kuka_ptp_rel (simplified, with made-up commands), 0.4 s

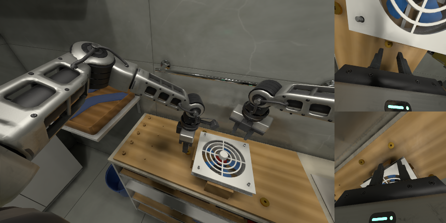R joints 96 26 -108 85 -95 71 -98, 536 -126 939, 20 -4 -98, -37 -93 -4, 36. L joints 97 17 -121 89 -82 62 159, 452 67 877, -1 1 -100, -100 -2 1, 37. Torso joints 443. Base. Camera 120 29 1327, 73 27 -63, 35 -94 0

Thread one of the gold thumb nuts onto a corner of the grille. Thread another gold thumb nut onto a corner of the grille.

R: PTP_REL {A1 -6.05, A2 -3.01, A3 -1.29, A4 -12.50, A5 -2.69, A6 -5.59, A7 -5.40}
L: PTP_REL {A1 -1.15, A2 -2.56, A3 -1.45, A4 -3.05, A5 0.62, A6 -1.81, A7 -0.77}
